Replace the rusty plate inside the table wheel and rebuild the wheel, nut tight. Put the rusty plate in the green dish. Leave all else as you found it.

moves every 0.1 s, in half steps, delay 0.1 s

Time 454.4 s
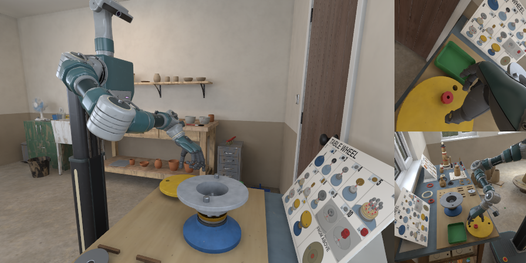C509 R497571450499600500594501467081t515493624i520600625m504577622r488563616l478548598e445513381

Rm500511500r501519498l498527494
Rm500508499r500510498l501511495
R500490500497492501500t500505501i500490501m500492500r500496499l502492504
R503474492494480506500t500510501i500488501r500489500l501492504
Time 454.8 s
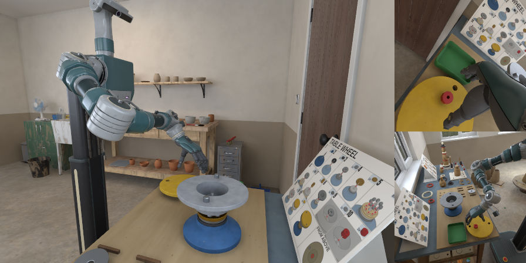C509 R497571450499600500594501467096t515488623i521605624m504605626r488605622l472602604e445513381

R504454482488464511500t500513501i500488500m500488500r500488500l500490504
R507438474485450517500t500513500i500489500m500489500r500489500l500492502
R509434466482440522500t500512500i500488500m500488500r500489500l500492501e502416463
R510438464481436523500t500512500i500495500m500489500r500489500l500493500e499414467
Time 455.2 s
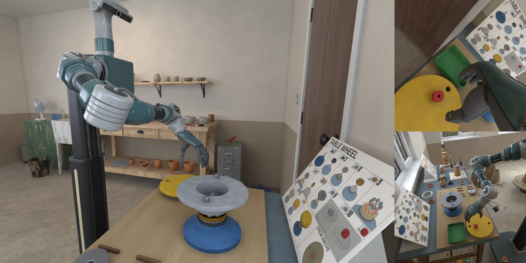C509 R498563446493599492599506489074t515502624i521590625m504591625r488592622l473590609e445504376

R512450462479434522500t501514500i500493500m500497500l500497500e497428475
R509466459479434522500t500501500i500498500m500499500r500499500l500499500e494440480
R509480456479434522500t500499500i500499500m500499500r500499500
R511490452482434522500t501518497i500490499m500492499
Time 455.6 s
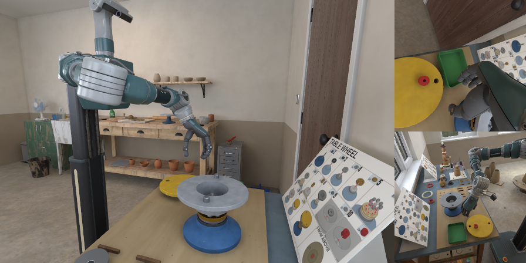C509 R500553437486595473592523531052t515515624i521581626m504583625r488582622l473583609e445489371

R508498453481434523500t500501500i500499500m500498500
R507500450479434522500
R507500450479434522500
R507502450479434522500
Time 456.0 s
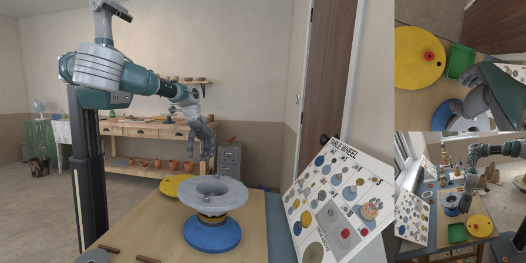C509 R502552426489588454565542563046t515518624i521579625m504579625r488582622l473583609e444483369

R507502450479432522500
R507502450479432522500e509480505
R506502452482434522500
R505500454482438522500
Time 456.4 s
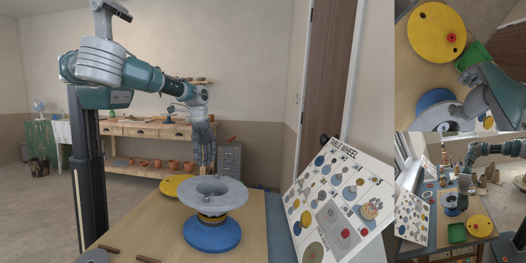C509 R504552415501579439523559577051t515514624i521580625m504580625r488581622l473583609e446480370

R504500460484446518500
R503500469487458513500
R500500481490474508500
R500498493495488504500
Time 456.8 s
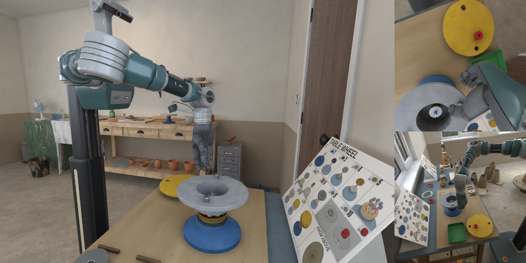C509 R506552406516573433487568572051t515514624i521580625m504580625r488581622l473583609e447478371

R500498500
hold
hold
R497518501
R497538498
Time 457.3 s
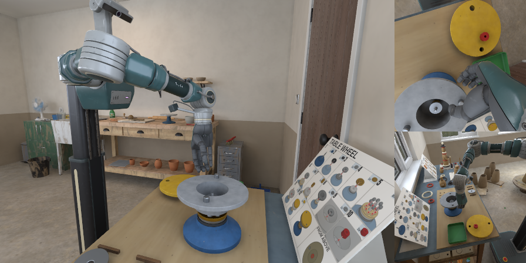C509 R506552405518572433482570569051t515514624i521580625m504580625r488581622l473583609e447478371

R497554489
R502556478
R506540464
R509518456e489502491
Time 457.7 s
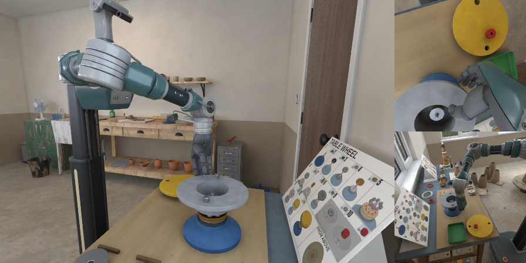C509 R507562402518572433482570569051t515514624i521580625m504580625r488581622l473583609e447483371

R510508457
R508510468
R505510484
hold
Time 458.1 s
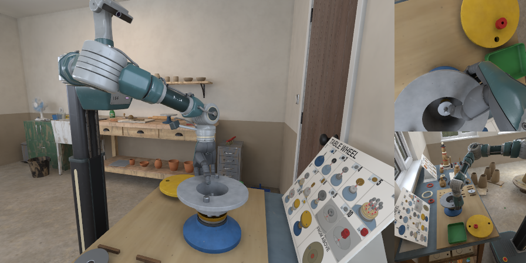C509 R509565393518572433482569570051t515514624i521580625m504580625r488581622l473583609e445483370

hold
hold
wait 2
R496500502t500502500i500497500m500497500r500497500l500497500
R497504501499500502500t500505500i500495500m500495500r500495500l500495500
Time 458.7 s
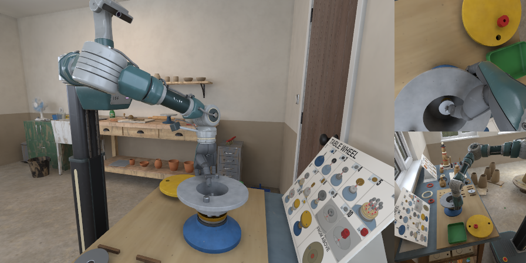C509 R509566393518572433482570570051t515514624i521580625m504580625r488581622l473583609e445484370

R497506501i500495500m500495500r500495500l500495500
R499506502t500504500i500495500m500495500r500495500l500495500
R499506502t500504500i500495500m500495500r500495500l500495500
R499506502t500504500i500494500m500495500r500495500l500495500
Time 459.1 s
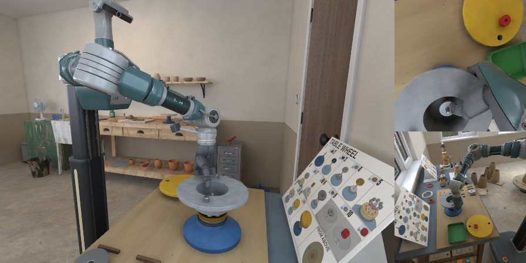C509 R509567392518572433481570569040t515519624i521574626m504574625r488575622l473577609e445484370

Rt500504500i500495500m500495500r500495500l500495500
Rt500504500i500494500m500495500r500495500l500495500
R498500503t500505500i500494500m500495500r500495500l500495500
Rt500505500i500494500m500495500r500495500l500495500
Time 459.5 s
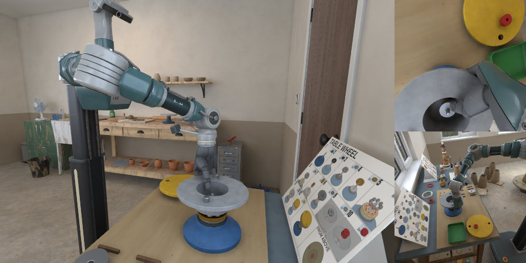C509 R509568392518572433481570569029t515524625i521567626m504568625r488569622l472570609e445485370

Rt500505500i500501500m500495500r500495500l500495500
Rt500505500i500502500m500499500r500495500l500495500
Rt500501500i500498500m500499500r500494500l500494500
Rt501520493i500486496m500493497r500494500l500495500
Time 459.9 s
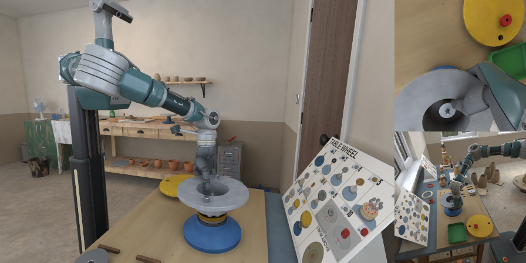C509 R509568393518572433481570569023t515528625i521566626m504565626r488563622l472564609e445485370

R499498502t504539481i499476491m501487494
Rt507549470i499471487m501482492
Rt507544473i499473487
Rt506541476i499472487l501497499
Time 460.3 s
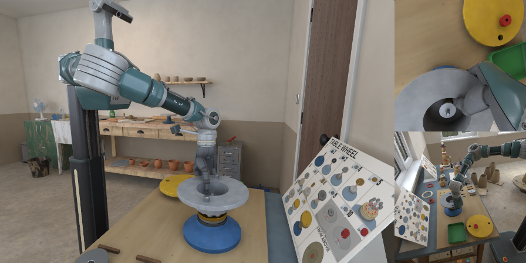C509 R509568392517572433481569570012t516536621i520561625m504563625r488557622l472560609e445485370

Rl501496499
Rl501497499
hold
Rt506543475i498473488m500484493
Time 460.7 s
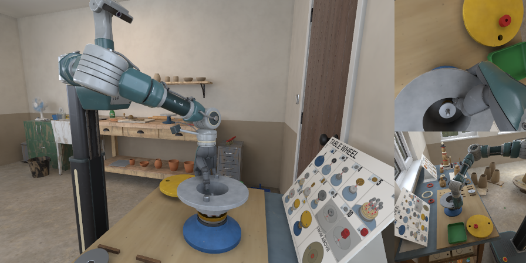C509 R509568392517573434481569570013t516534622i521561624m504563625r488557622l473558608e445485370

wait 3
R499494502l499500500
hold
hold
R499484502495500497500
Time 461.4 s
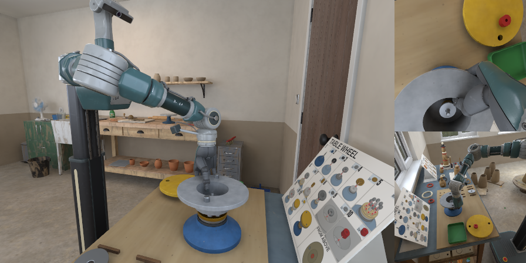C509 R509568392517573434481569570013t516534622i522561624m504563625r488557622l472558608e445485370

R499470502492500497500
R498452503
R498442503t507542475i498472487m501482492r500495498l501498500
R498444503
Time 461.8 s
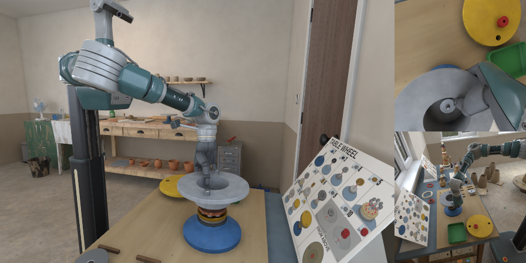C509 R509563392518571432481570569013t516534622i522561625m504564625r488558622l472559608e444483369

R499450506
R500466507r500499499l500501500
hold
hold
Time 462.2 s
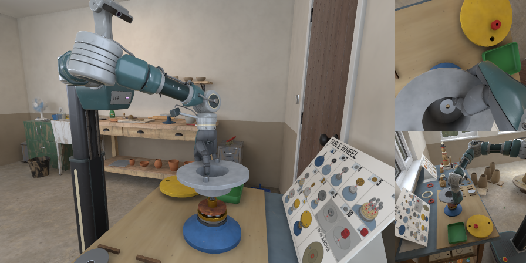C509 R509555392518571432481570569013t516534622i520561624m503563625r487556621l473558608e443479368

Rt505542476r501497499l500499500
hold
R497494505495500497500r501496499
R494494506
R479494508
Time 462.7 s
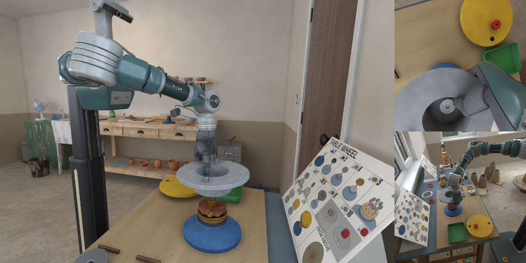C509 R509555392518571432481570569013t516534622i520561624m503563625r488556621l473557609e443479368

R459494512496500500500e482492487
R435494518e476492482
R417492524496500502500e467494477
R405494528t505542476r500497499l500501500e459494472
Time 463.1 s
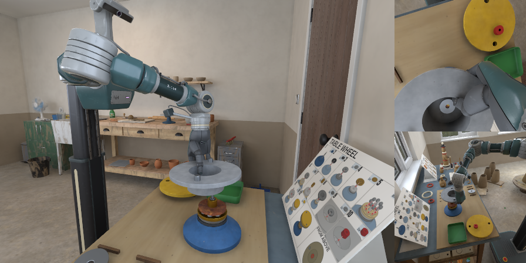C509 R502555394518570431481571568013t516534622i520561624m503563625r488556621l473557609e440478366

R400496528496502502500e457500474
R399500529e460502477
R402510529498500503500e462506479
R411530525t504542476r500498499l500499500e472516488
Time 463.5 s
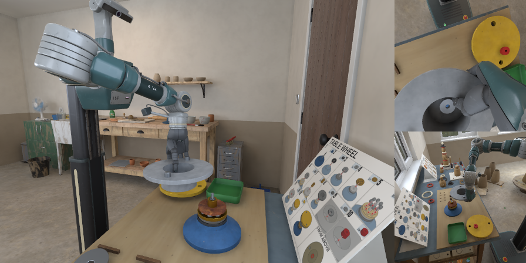C509 R482556399516571431481571568013t516534622i520561624m503563625r488556621l473558609e431478360

R425552522e479526489
R446568516e493536500
R465578511t505542477i500472487r501497499e503542507
R477582507e506544509
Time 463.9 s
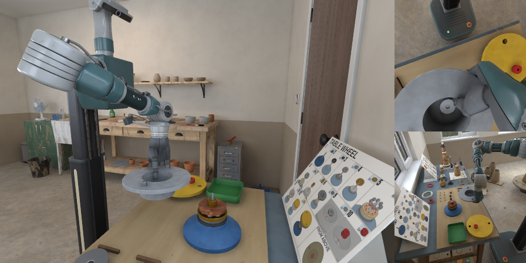C509 R467566402516571432479570568013t515534622i520561624m503563625r487556621l472558609e427483358

R484582507e510542511
R487572506e510536511
R490560505r500496498e508530510
R492542505e503524507
